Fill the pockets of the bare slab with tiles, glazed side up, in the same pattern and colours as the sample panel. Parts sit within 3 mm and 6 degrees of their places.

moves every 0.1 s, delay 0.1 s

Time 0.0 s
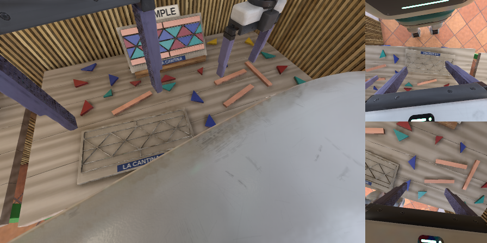C559 R539578345500600500585500552128e603507305 L469546281500600500415500448128e405490243

hold
R500503500 L500503500
R500509500e500509500 L500509500e500509500
R500517500e500518500 L500517500e500518500
R500523500e500522500 L500523500e500522500
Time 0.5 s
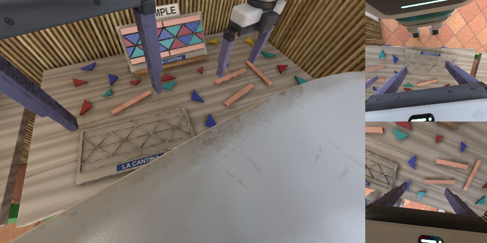C559 R539579345500600500585500552128e603507305 L469547281500600500415500448128e405490243

R500525500e500522500 L500525500e499522501
R500523500e500521500 L500523500e499521501
R500520500e500520500 L500520500e500520500
R500519500e500520500 L500519500e500520500
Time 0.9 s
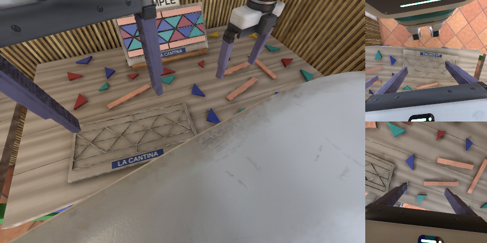C559 R540580345500600500585500552128e603508305 L469548281500600500415500448128e405491243

R500516500e500519499 L500516500e501518499
R500508500e500513499 L500509500e501512499
L500502500
hold
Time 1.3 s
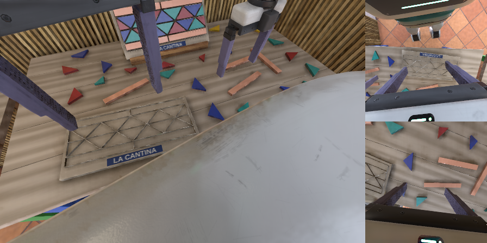C559 R540578345500600500585500552128e603507305 L469546281500600500415500448128e405490243

R500501500
hold
hold
R501500501
R502499504501501500500
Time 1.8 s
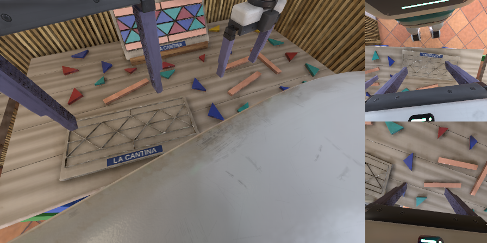C559 R540578345500600500585500552128e603507305 L469546281500600500415500448128e405490243

R505497508502503500500
R509494512502504501500
R512492516503505501500e505501495
R516491521505507501500e505500494
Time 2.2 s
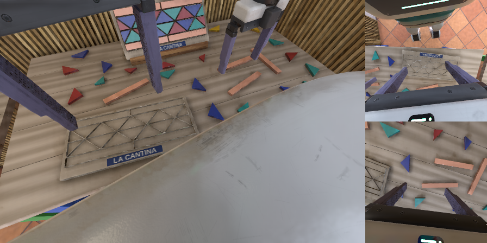C559 R543577349499600503588499548128e605508304 L469546281500600500415500448128e405490243

R520489524506509501500e506502493
R525488526505510501500e507504493
R530487528506511501500e507504493
R534486529506512501500e509507492
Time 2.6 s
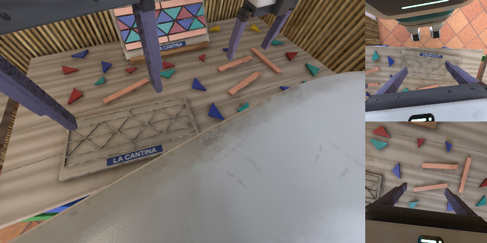C559 R552571360498599511594498535128e608510301 L469546281500600500415500448128e405490243

R538485528506513501500e509508492
R543487527506514501500e508509493
R546488526506515501500e508510493
R549491523505516502500e507510494
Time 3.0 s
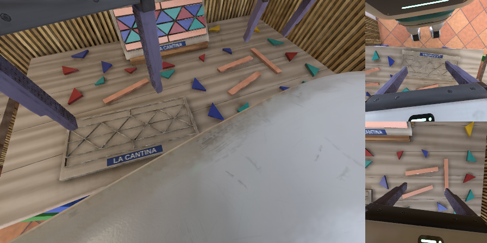C559 R567566371498598519598498518128e611513298 L469546281500600500415500448128e405490243

R551493519504516502500e507512494
R552497516503516502500e506515496
R551500513502516502500e504514499
R550504510501516502500e503514500
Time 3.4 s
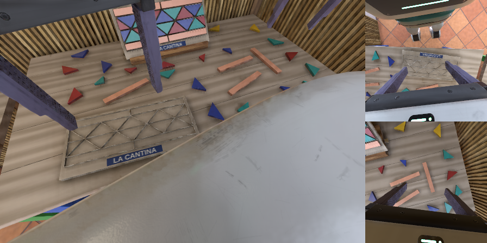C559 R589563380499597525600502494128e614519296 L469546281500600500415500448128e405490243

R547507507500516502500e501514503
R544510504499515501500e500515505
R541513501498514501500e500514505
R536513499497514502500e497512506
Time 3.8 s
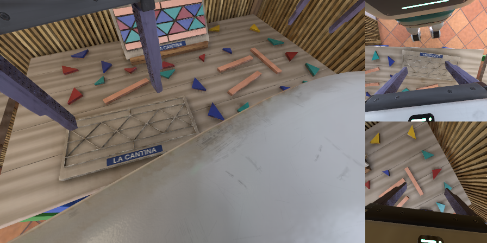C559 R612566383501597524595507468128e615527297 L469546281500600500415500448128e405490243

R532514497496513502500
R528515497496511502500
R524514496496510502500e494508508
R520513495495510501500e493504509 Le500500500
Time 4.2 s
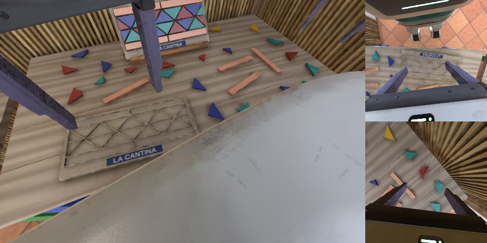C559 R626572382501598518587509451128e613531300 L469546281500600500415500448128e405490243

R517511495495509500500e493502510
R516509494495509501500e491502511
R513507494495508501500e492500510 Le501500500
R510506494495507500500e492499509
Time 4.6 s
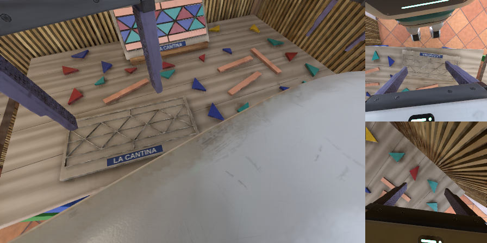C559 R633578379500599511579506440128e609533305 L469546281500600500415500448128e405490243

R508503494496506500500e492498508
R507502494496505500500e493497506
R506501494497504500500e495496505
R505500495497504500500e496496504 Le500500499
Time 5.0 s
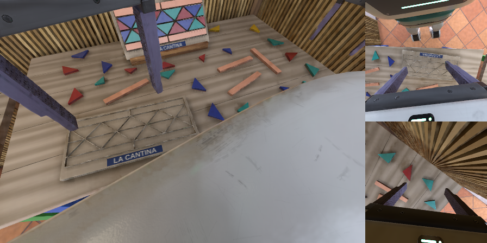C559 R636579377500600504574503433128e607532308 L469547281500600500415500448128e405490243

R504499495497504500500
R503499496
R502499497499501500500
R502499498499502500500
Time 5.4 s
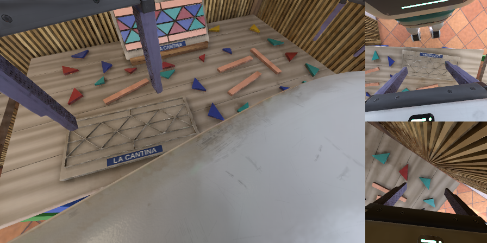C559 R638579375500600501571501429128e605530309 L469546281500600500415500448128e405490243

hold
hold
hold
R500502500500497500500 L491503499500497500500
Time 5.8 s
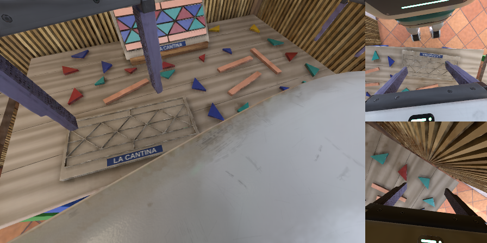C559 R638579374500600500570500428128e605530310 L469546281500600500415500448128e405490243

R500503500500494500460 L480508497500493500500
R500505500500490500460 L466513495500488500500
R500506500500487500460 L456516494500484500500
R500507499500486500460 L451518494500482500500
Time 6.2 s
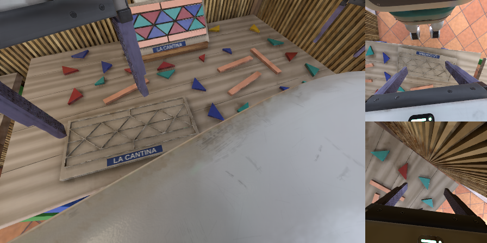C559 R638580374500600500578500437102e605531309 L458551279500600501423501437128e395494235

R500507500500486500466 L451519493499482500500
R500508500500486500500 L452519493499483500500e474514470
R500508501500486500500 L452518494500483501500e477513469
R500507500500486500500 L452518494500482501500e479514469
